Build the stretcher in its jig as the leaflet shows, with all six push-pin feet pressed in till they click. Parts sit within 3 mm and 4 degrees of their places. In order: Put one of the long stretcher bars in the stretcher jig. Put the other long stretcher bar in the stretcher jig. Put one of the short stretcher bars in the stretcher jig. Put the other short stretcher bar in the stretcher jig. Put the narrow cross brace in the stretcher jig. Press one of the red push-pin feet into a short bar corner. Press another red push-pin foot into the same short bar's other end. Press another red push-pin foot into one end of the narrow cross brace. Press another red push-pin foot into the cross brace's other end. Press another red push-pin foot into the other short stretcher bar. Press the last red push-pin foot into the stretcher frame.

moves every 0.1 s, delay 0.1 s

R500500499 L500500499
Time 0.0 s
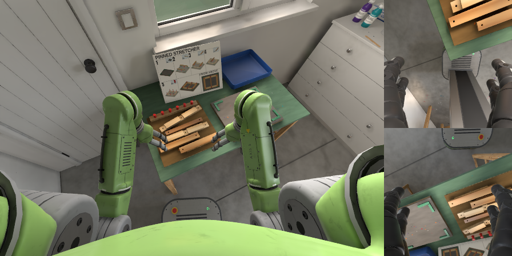C561 R542651314500600500400500495126t518426647i518574647m482574647r482426647e552613242 L457650312500600500600500505126t518574647i518426647m482426647r482574647e452612239

B500499503
B499496511
B498492522
B498487532
B497483542
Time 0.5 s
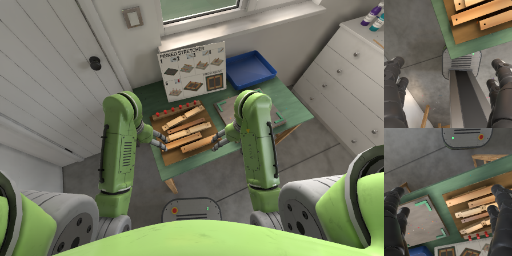C561 R543651314500600500400500495126t518426647i518574647m482574647r482426647e553613242 L457650311500600500600500505126t518574647i518426647m482426647r482574647e453612239

B496480551
B496478559
B497475566
B496473571
B496471575
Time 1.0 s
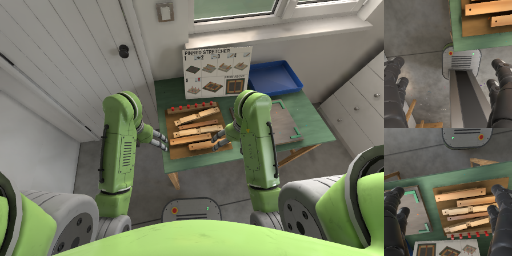C561 R542651314500600500400500495126t518426647i518574647m482574647r482426647e551613241 L457650312500600500600500505126t518574647i518426647m482426647r482574647e451612241

B496470577
L501499500 B496470577
B496471577
B496472575
B496473570
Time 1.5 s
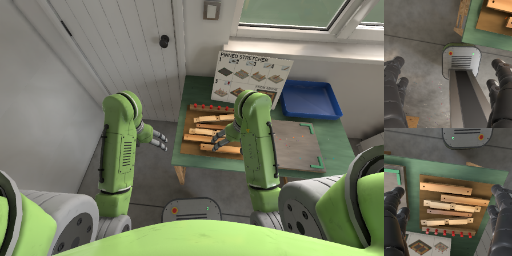C561 R542651315500600500400500495126t518426647i518574647m482574647r482426647e551613243 L457649312500600500600500505126t518574647i518426647m482426647r482574647e451612240

B496475564
B496478558
B497481550
R499499500 B497484541
B498488532
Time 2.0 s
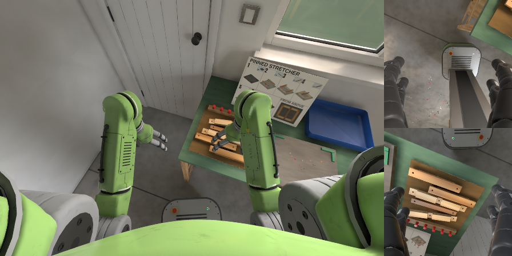C561 R542651315500600500400500495126t518426647i518574647m482574647r482426647e551613242 L457649312500600500600500505126t518574647i518426647m482426647r482574647e451612240

B498493521
B499497510
hold
hold
hold
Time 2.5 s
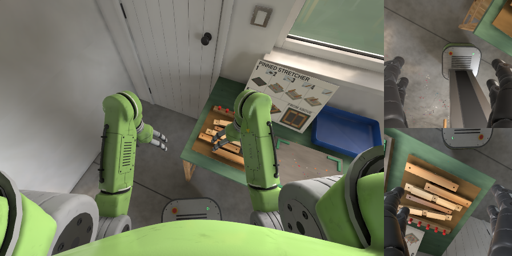C561 R542651315500600500400500495126t518426647i518574647m482574647r482426647e552613242 L457649312500600500600500505126t518574647i518426647m482426647r482574647e452612239

hold
hold
R505502507500495500500t500504500i500496500m500496500r500504500
R509504517500490500500t500509500i500491500m500491500r500509500e498504517
R512505525500486500500t500512500i500489500m500489500r500511500
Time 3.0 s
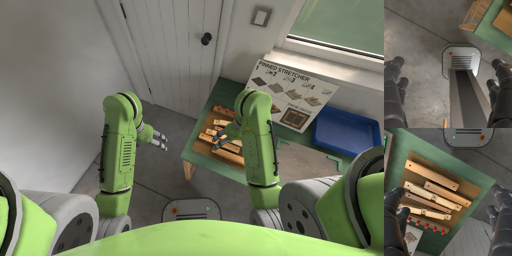C561 R544652318500600500401500487122t518431647i518569647m482569647r482431647e551614246 L457649312500600500600500505126t518574647i518426647m482426647r482574647e452612240

R514506530501483500500t500510500i500489500m500489500r500511500
R516506531501481500500t500507500i500489500m500489500r500511500
R517506530501481500500t500505500i500489500m500489500r500511500
R518507529501482500500t500505500i500489500m500489500r500511500
R520507528501482499500t500506500i500489500m500489500r500511500
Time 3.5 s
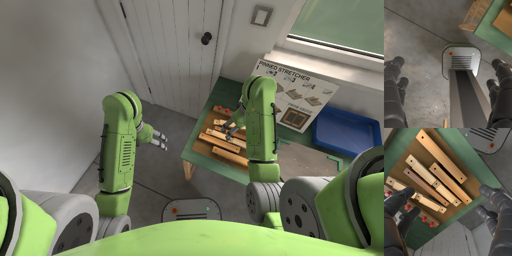C561 R553656335499600499411499454091t518444647i518551647m482551647r482449647e551613261 L457649312500600500600500505126t518574647i518426647m482426647r482574647e452612239

R521506527501481499500t500507500i500489500m500489500r500511500
R521506526501481500500t500508500i500489500m500489500r500511500
R523506525502481500500t500509500i500489500m500489500r500511500
R525507523502481500500t500509500i500488500m500488500r500512500
R526507522501481500500t500509500i500489500m500489500r500511500
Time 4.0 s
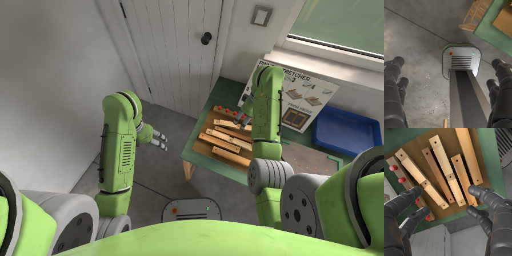C561 R565660350499600499433499426062t518457647i518535647m482535647r482465647e555612275 L457649311500600500600500505126t518574647i518426647m482426647r482574647e452612239

R527507521501482499500t500510500i500494500m500494500r500506500
R528507521501482499500t500512499i500496499m500496499r500504499
R528507520501481500500t500503500i500494499m500494499r500506499
R528507519502481500500t500510498i500482495m500482495r500518495
R526507518502483499500t500504500i500500501m500500501r500500501
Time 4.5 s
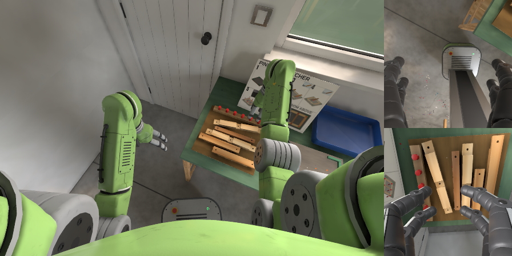C561 R580664361499600499463499407037t518469646i518522646m482522646r482478646e561609288 L457649311500600500600500505126t518574647i518426647m482426647r482574647e452612239

R522508515501486499500t500508499i500495499m500495499r500505499
R516509510501490500500t500500501i500509502m500509502r500491502
R508506505501495500500
R501502500501498499500
R499499499
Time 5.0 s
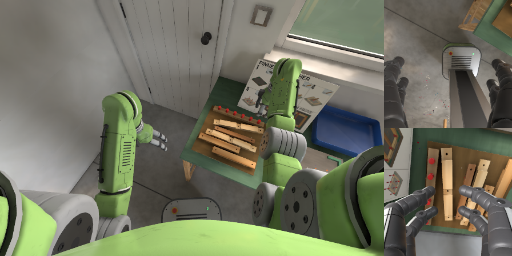C561 R587668366499600499478499402037t518474647i518526647m482526647r482474647e565608293 L457649311500600500600500505126t518574647i518426647m482426647r482574647e451612238

hold
Re500505500
R499503499 L500503499
R500509499e500511500 L500510499e500509500
R500515499e500517500 L500516500e500515500
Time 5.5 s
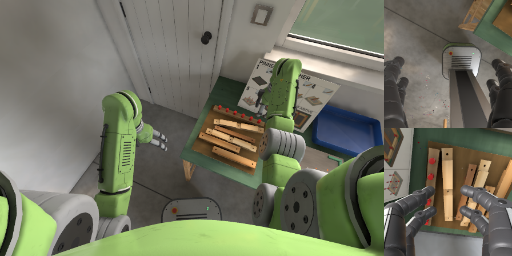C561 R588667367500600500478500402037t518473647i518527647m482527647r482473647e565609293 L457649311500600500600500505126t518574647i518426647m482426647r482574647e452612239

R499522499e500523500 L499522499e500522501
R499525499e500525500 L499525499e500526501
R500527499e500526500 L499528499e500528500
R500525499e500524500 L500525499e500525500
R500522499e500522500 L500523499e500523500
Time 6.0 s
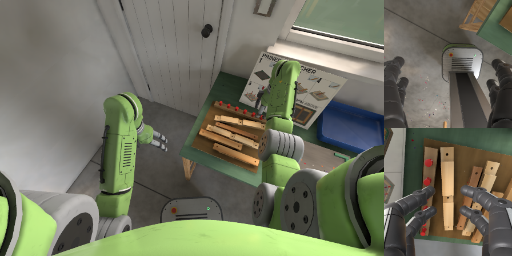C561 R588670367500600500478500402038t518473647i518527647m482527647r482473647e565610293 L457651311500600500600500505126t518574647i518426647m482426647r482574647e452613238

R499520499e500521500 L500520499e500521501
R499520499e500521500 L499520499e500521501
R500520499e500521500 L499520499e500521501
R500519499e500521500 L499520499e500521501
R499519499e500521500 L500520499e500521500
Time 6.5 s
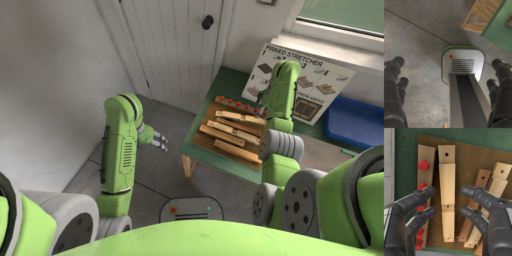C561 R588670367500600500478500402038t518473647i518527647m482527647r482473647e565610293 L457651311500600500600500505126t518574647i518426647m482426647r482574647e452613239

R499518499e500520500 L500518499e500519501
R500513499e500516501 L500513499e501515501
Re500508501 Le501508501
hold
L499500498
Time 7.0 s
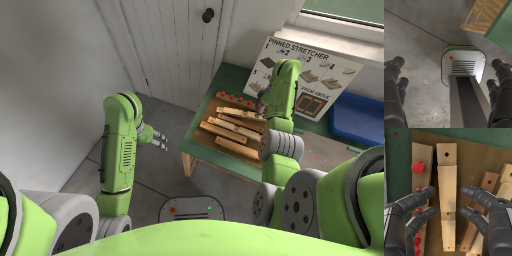C561 R588668367500600500478500402038t518473647i518527647m482527647r482473647e565610293 L457650311500600500600500505126t518574647i518426647m482426647r482574647e452613239

hold
hold
R499504499t500501500i500499500m500499500r500501500
R499509499
R500511500
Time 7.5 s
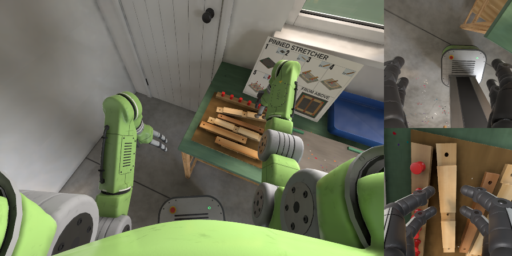C561 R587671367500600500478500402036t518474647i518526647m482526647r482474647e565611293 L457650311500600500600500505126t518574647i518426647m482426647r482574647e452613239

R500510500
R500509499501501500500
R499510499
R499511499
R499510498
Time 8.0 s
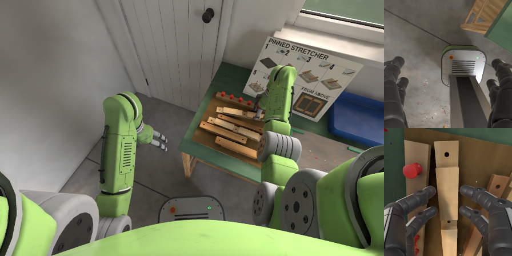C561 R587677367500600500478500403036t518474647i518526647m482526647r482474647e565614293 L457650311500600500600500505126t518574647i518426647m482426647r482574647e452613239

R499506497
R499501495
R499499494
R499498494
R499496496
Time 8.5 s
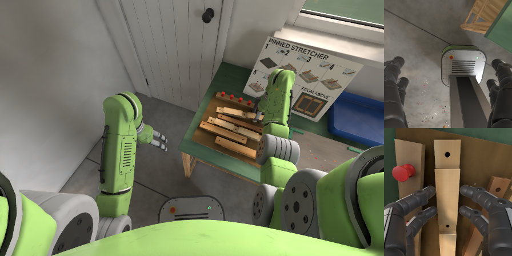C561 R587678365500600501478501403036t518474647i518526647m482526647r482474647e564615291 L457650311500600500600500505126t518574647i518426647m482426647r482574647e452613239

R499494498
R500491500
R500489501
hold
hold
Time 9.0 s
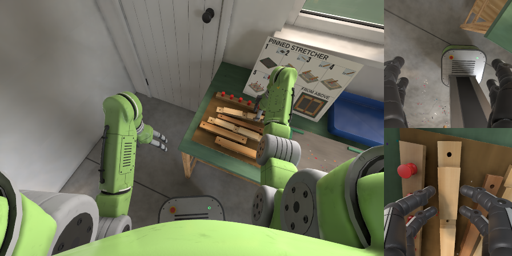C561 R587674365500600501478501403036t518474647i518526647m482526647r482474647e564614291 L457650311500600500600500505126t518574647i518426647m482426647r482574647e452613239

R500499499
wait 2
R499499499
R499498499
R499498498
hold
R499499499
hold
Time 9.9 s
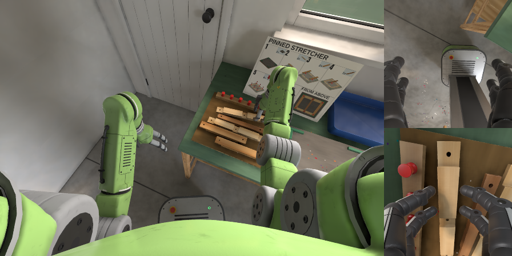C561 R587674365500600501478500403036t518474647i518526647m482526647r482474647e564614291 L457650311500600500600500505126t518574647i518426647m482426647r482574647e452613239

hold
R499504499499502500500t500497500i500503500m500503500r500497500
R499508498499504500500
R500511499500503500500
R500511499
R500507499
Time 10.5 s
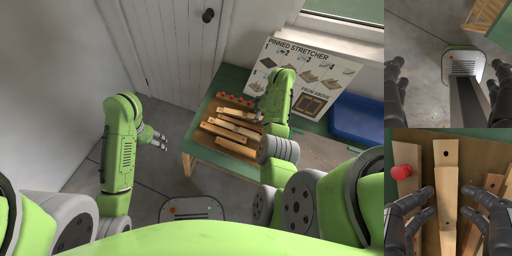C561 R587678365500600500474499403041t518472647i518529647m482529647r482471647e564615291 L457650311500600500600500505126t518574647i518426647m482426647r482574647e452613239

hold
hold
R499499499
Rt500503500i500497500m500497500r500503500
Rt500506500i500495500m500495500r500505500
Ri500495500m500495500r500505500
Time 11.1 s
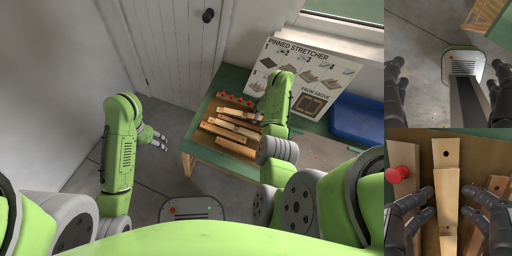C561 R587679365500600500474500403036t518474647i518527647m482527647r482473647e564616291 L457650311500600500600500505126t518574647i518426647m482426647r482574647e452613239

Rt500505500i500495500m500495500r500505500
Rt500505499i500494499m500494499r500506499
Rt500514495i500481493m500481493r500519493
R500500499t500522491i500470487m500470487r500529487
Rt500520491i500472488m500472488r500527488
Rt500518493i500474490m500475490r500525490
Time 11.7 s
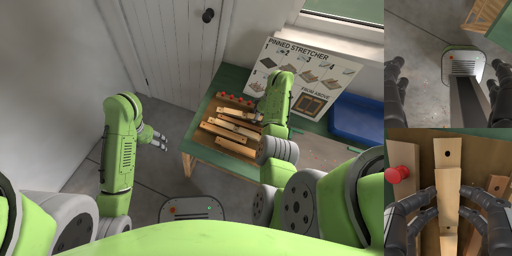C561 R587680364500600500474500403029t518478646i518523646m482523646r482478646e564616291 L457650311500600500600500505126t518574647i518426647m482426647r482574647e452613239

R499498499t500517493i500475490r500524491
R499496499i500474490
R500487499
R501477498
R509470494500501500500
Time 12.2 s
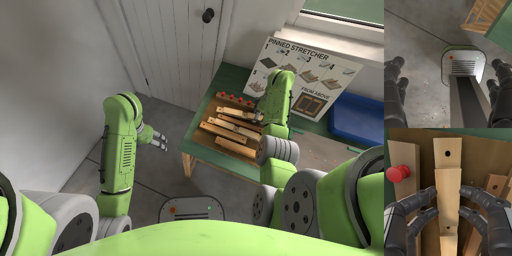C561 R587674364500600500474500403029t518478646i518523646m482523646r482478646e564614290 L457650311500600500600500505126t518574647i518426647m482426647r482574647e452613239

R519469489
R531477483500501500500
R540487478500502500500
R545495475499502500500
R546498475499502500500
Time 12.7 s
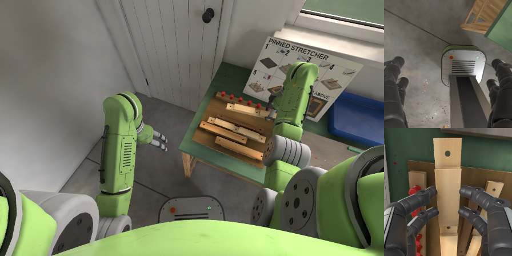C561 R602664356500600500471500404029t518478646i518523646m482523646r482478646e570610287 L457650311500600500600500505126t518574647i518426647m482426647r482574647e452613239

R546499476500503500500
R545499476
R545499475500502500500
R545499475500502499500
R545499475500502499500
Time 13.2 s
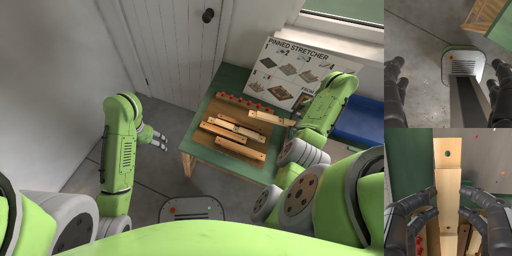C561 R628664343499600500467500405029t518478646i518523646m482523646r482478646e581608283 L457650311500600500600500505126t518574647i518426647m482426647r482574647e452613239

R545499475500502499500
R546498475500502499500e524489497 Le500501501
R545498475500502499500
R544498475500502499500
R544499475500502499500
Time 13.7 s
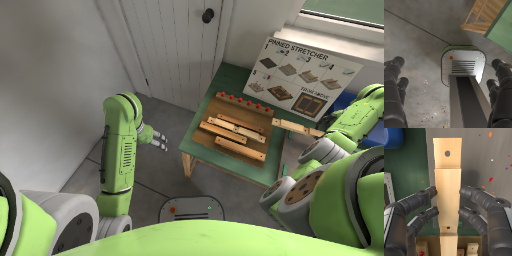C561 R653665330500600500464500407029t518478646i518523646m482523646r482478646e595604282 L457650311500600500600500505126t518574647i518426647m482426647r482574647e451614239

R543502477501503499500 L499500499
R539506479
R528511485500501499500
R516514491500501499500
R506510495
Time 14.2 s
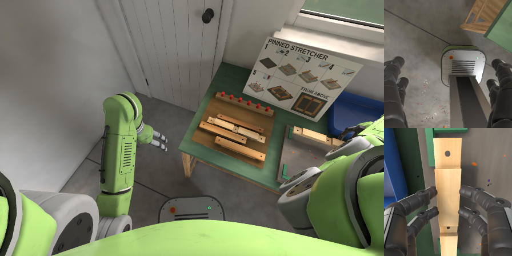C561 R673669320499600500461500408029t518478646i518523646m482523646r482478646e607600281 L456650311500600500600500505126t518574647i518426647m482426647r482574647e451614239

hold
hold
hold
R499505501500499500500
R499512503500498501500
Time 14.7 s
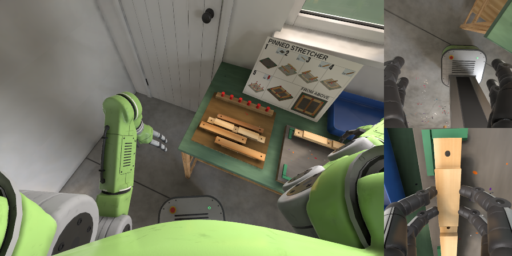C561 R675671319500600500461500408029t518478646i518523646m482523646r482478646e608601281 L456650311500600500600500505126t518574647i518426647m482426647r482574647e451614239

R499512502
R500509500
R499504500
Ri500473489m500474490
R499501501
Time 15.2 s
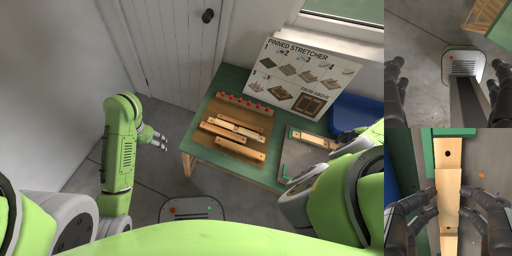C561 R675676320499600500462500408029t518478646i518523646m482523646r482478646e609601282 L457650311500600500600500505126t518574647i518426647m482426647r482574647e451614239

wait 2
Rt500513495i500479492m500479492r500519493
R499500500t500505498i500492498m500493498r500507498
Rt500499500i500501500m500501500r500499500
R499499500t500499500i500501500m500501500r500499500
Rt500498500i500501500m500501500r500498500
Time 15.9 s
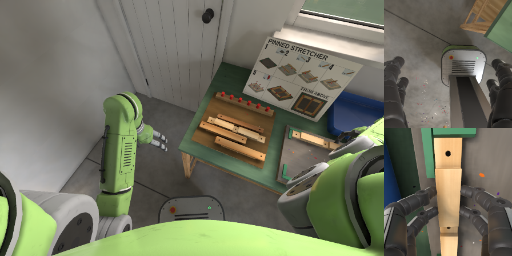C561 R675676320499600500462500408032t518477646i518526646m482525646r482477646e609601282 L457650312500600500600500505126t518574647i518426647m482426647r482574647e451614239

R499496500t500498500i500501500m500501500r500498500
R499486500t500496500i500503500m500503500r500496500
R496477500t500497500r500497500
R481478502m500501500
R465484505500501500500t500498500i500501500r500499500
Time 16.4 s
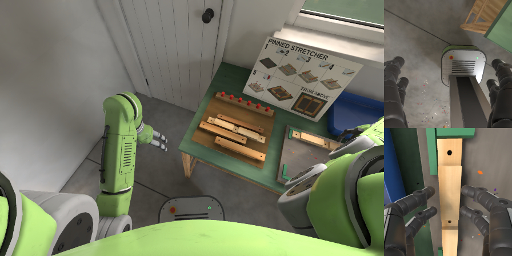C561 R673670321500600500462500408040t518473646i518529646m482528646r482473646e605601281 L456650311500600500600500505126t518574647i518426647m482426647r482574647e451614239

R453491508i500499500r500499500
R448496509499501501500i500499500m500501500r500499500
R447500509499502501500
R448500510r500499500
R448500510500501501500
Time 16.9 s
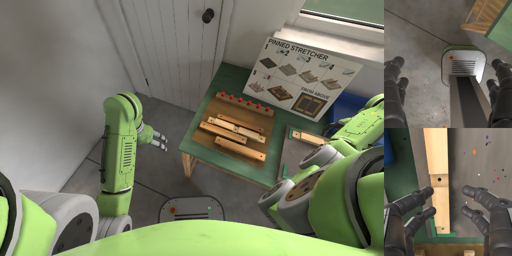C561 R648667326501600500460501409041t518472646i518529646m482529646r482472646e585610277 L457650311500600500600500505126t518574647i518426647m482426647r482574647e452614239

R447500510500501501500
R446501510500502501500i500501500
R447500509
R447500509
R447500510499501501500
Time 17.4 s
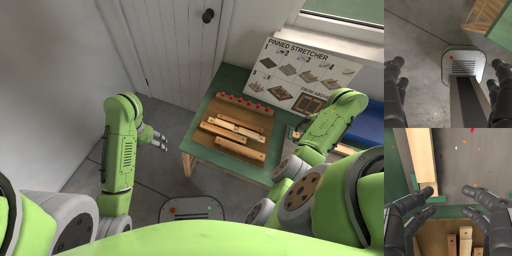C561 R619666331501600501458501409042t518471646i518529646m482529646r482471646e569615271 L457650311500600500600500505126t518574647i518426647m482426647r482574647e452614239

R447500510499502501500
R447501509500502501500
R447500509
R448500510500501501500
R449501510
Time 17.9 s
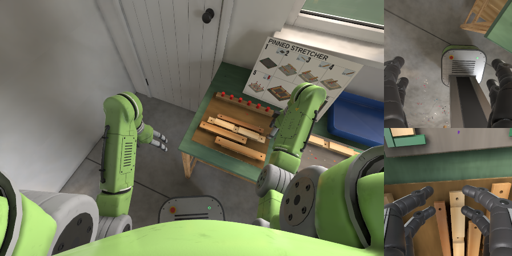C561 R590666337501600501456501410042t518471646i518529646m482529646r482471646e558617267 L457650311500600500600500505126t518574647i518426647m482426647r482574647e452614239

R452502508500501501500
R462504506
R473506504500501501500
R485504502
hold
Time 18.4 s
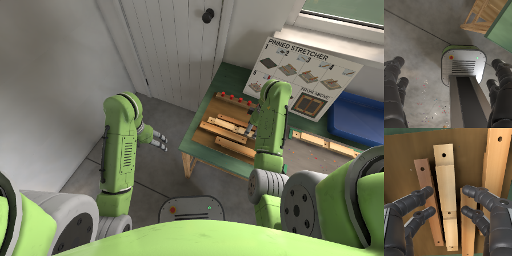C561 R570669341501600500454500411042t518471646i518529646m482529646r482471646e554620267 L457650311500600500600500505126t518574647i518426647m482426647r482574647e452614239

hold
hold
hold
hold
R501500500
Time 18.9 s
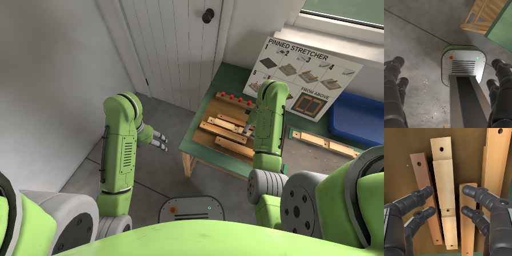C561 R570669341500600500454500411042t518471646i518529646m482529646r482471646e554620267 L457650311500600500600500505126t518574647i518426647m482426647r482574647e452614239

hold
hold
hold
R500502499500499500500t500504500i500495500m500495500r500504500
R500506500500498500500
R500507501501497500500t500504500i500495500r500504500
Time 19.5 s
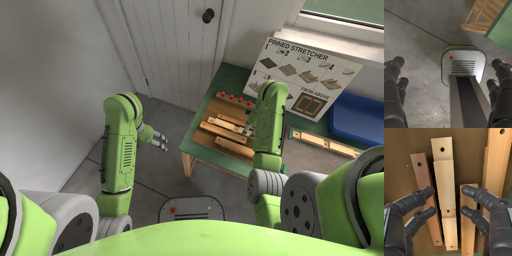C561 R570670342500600500455500411036t518474646i518526646m482526646r482474646e555620267 L457650311500600500600500505126t518574647i518426647m482426647r482574647e452614239

R500507501501497501500i500496499m500496499r500503500
R501507500500498501500t500509498i500486496m500486496r500514496
R501507499500498500500t500501500i500498500m500499500r500501500
R500507499t500507499i500490498m500491498r500509498
R500508499t500497501i500506502m500506502r500495502
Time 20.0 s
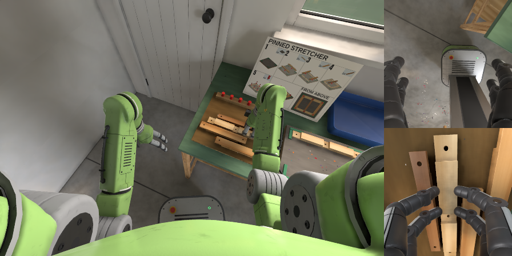C561 R570675342499600500459500409021t518480645i518517645m482518645r482482645e555622267 L457650311500600500600500505126t518574647i518426647m482426647r482574647e452614239

R500508500t500497501
R499507499r500494502
R498504497
R498501494
R498499495
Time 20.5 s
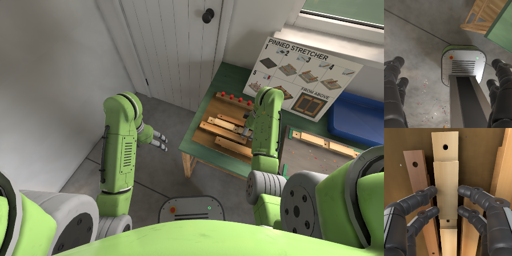C561 R570677341500600501459500409029t518477646i518522646m482522646r482477647e554623266 L457650311500600500600500505126t518574647i518426647m482426647r482574647e452614239

R499496497
R500492499
R501490501
hold
R500497500
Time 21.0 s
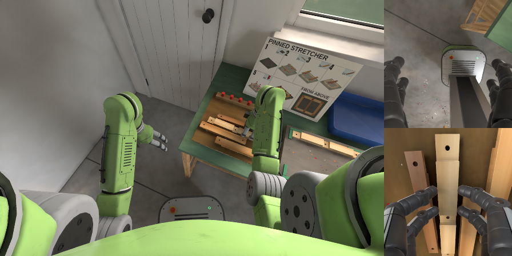C561 R570674341499600501459500409029t518477646i518522646m482523646r482477647e554622266 L457650311500600500600500505126t518574647i518426647m482426647r482574647e452614239

hold
hold
R491500503t500497500i500504500m500503500r500497500
R481500508
R475499511500501500500i500503500
